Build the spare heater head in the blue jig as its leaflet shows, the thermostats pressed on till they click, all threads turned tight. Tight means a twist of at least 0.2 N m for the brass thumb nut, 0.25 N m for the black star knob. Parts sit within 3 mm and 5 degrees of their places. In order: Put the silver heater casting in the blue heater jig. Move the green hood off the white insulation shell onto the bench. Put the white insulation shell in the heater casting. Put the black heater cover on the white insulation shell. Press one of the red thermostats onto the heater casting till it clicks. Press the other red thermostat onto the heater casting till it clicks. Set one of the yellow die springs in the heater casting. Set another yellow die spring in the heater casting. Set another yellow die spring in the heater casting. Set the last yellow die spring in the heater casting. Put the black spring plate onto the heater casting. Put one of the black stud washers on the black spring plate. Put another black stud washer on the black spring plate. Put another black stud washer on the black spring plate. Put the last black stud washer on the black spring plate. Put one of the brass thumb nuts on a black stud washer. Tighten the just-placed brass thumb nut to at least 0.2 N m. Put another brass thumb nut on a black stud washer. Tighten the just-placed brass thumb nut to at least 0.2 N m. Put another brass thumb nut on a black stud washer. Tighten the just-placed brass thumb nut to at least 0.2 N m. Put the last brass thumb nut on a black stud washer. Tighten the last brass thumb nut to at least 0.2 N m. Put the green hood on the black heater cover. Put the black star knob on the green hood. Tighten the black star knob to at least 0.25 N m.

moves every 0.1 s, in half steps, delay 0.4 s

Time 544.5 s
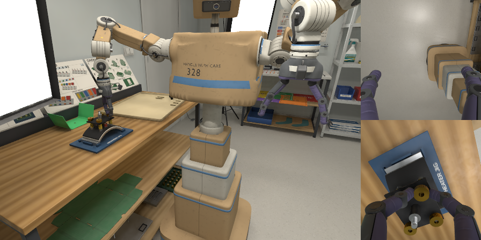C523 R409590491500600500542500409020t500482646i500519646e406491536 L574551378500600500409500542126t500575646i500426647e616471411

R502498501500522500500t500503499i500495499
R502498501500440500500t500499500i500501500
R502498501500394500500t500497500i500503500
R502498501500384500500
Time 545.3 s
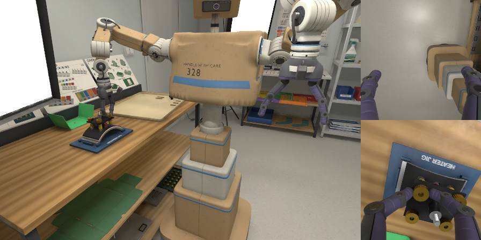C523 R409590491500600501512501401025t500479646i500521646e406491536 L574551378500600500409500542126t500575646i500426647e616471411

R503496502500382500500t500499500i500501501
R502498501500400500500t500504500i500497501
R502498501499476502500
R502496501499562502500t500502499i500498499
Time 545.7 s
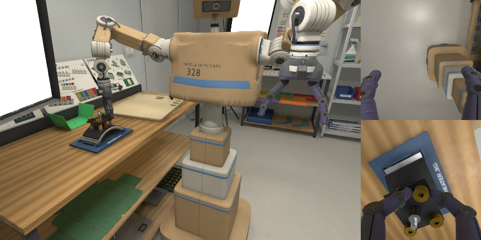C523 R409590491500600501575501434027t500478646i500521646e407489535 L574551378500600500409500542126t500575646i500426647e616471411

R503496502498606499500t500505498i500492497
R503498502498616499500t500510496i500485494
R502498501500616500500t500513495i500482493
R502496501500618500500
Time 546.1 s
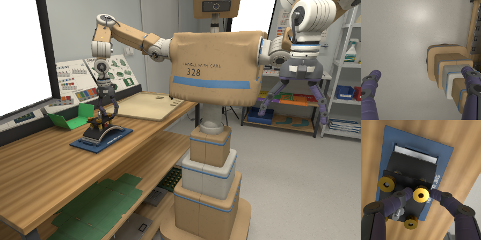C523 R410590491499600501595501469023t500480646i500520647e407489535 L574551378500600500409500542126t500575646i500426647e616471411

R502496501500616500500t500513496
R503496502500614500500t500512496
R503496502500616500500
R502498501500602500500t500509497i500487496
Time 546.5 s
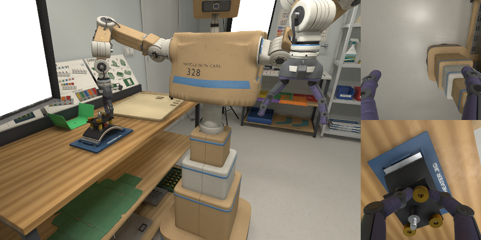C523 R410590491500600500532500405020t500481645i500518646e406491536 L574551378500600500409500542126t500575646i500426647e616471411

R502498501500524500500t500503499i500495499
R502496501500440500500t500499500i500501500
R502496501500394500500t500497500i500502500
R502498501500384500500
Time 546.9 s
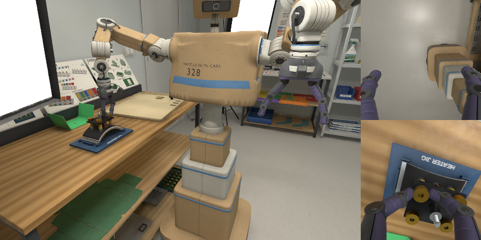C523 R410590491500600500463500407020t500482645i500518646e406492537 L573551378500600500409500542126t500575646i500426647e616471411

R503498502500382500500
R503496502500384500500
R502496501500384500500t500499500i500501500
R500496503500386500500
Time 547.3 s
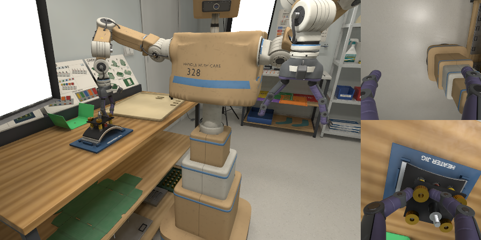C523 R410590491500600501513501401025t500479646i500520646e406491536 L574551378500600500409500542126t500575646i500426647e616471411

R502498504500382500500
R503496502500398500500t500504500i500497500
R502496501500476500500t500503499i500496499
R502496501500562500500t500504500i500497500
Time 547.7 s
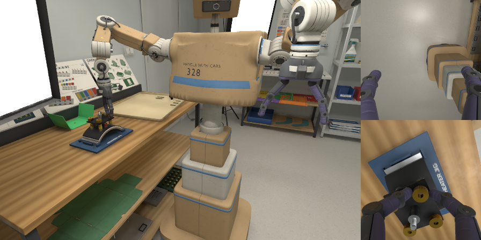C523 R410590491500600501581500442026t500478646i500521646e407489535 L574551378500600500409500542126t500575646i500426647e616471411

R502498501499608502500t500503499i500496499
R502498501499618502500t500508497i500489496
R503498502500616500500t500512495i500482493
R503498502500618500500t500511496
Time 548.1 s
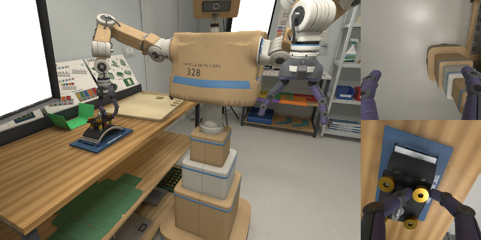C523 R410590491500600501592500461023t500480646i500519646e407489535 L574551378500600500409500542126t500575646i500426647e616471411

R502496501500616500500t500511496i500482494
R503496502500616500500
R503496502500616500500i500483494
R503496502500610500500
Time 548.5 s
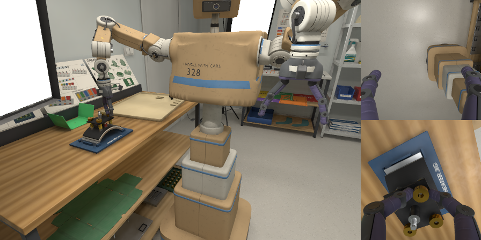C523 R410590491500600501542500409020t500482645i500518645e406490536 L574551378500600500409500542126t500575646i500426647e616471411

R503496502500570500500
hold
hold
R503496502500500500500
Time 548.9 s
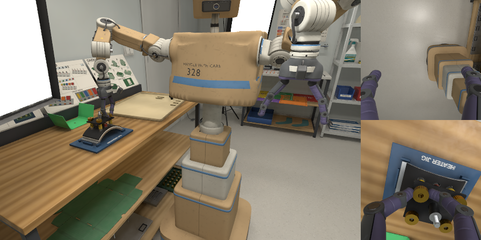C523 R410590491501600501461501408020t500482645i500518646e406492537 L573551378500600500409500542126t500575646i500426647e616471411

R503496502500494500500t500508497i500487495
R503496502499454502500t500503499i500495498
R503496502499412502500t500499500i500501500
R502496501500388500500t500497500i500502500
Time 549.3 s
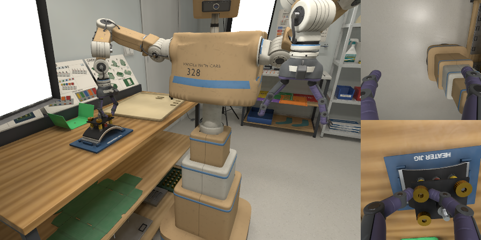C523 R410590491501600500443501418020t500482645i500518646e406492537 L573551378500600500409500542126t500575646i500426647e617471411

R502496501500384500500t500498500
R500496503500386500500
R500496503500384500500
R502496501500384500500
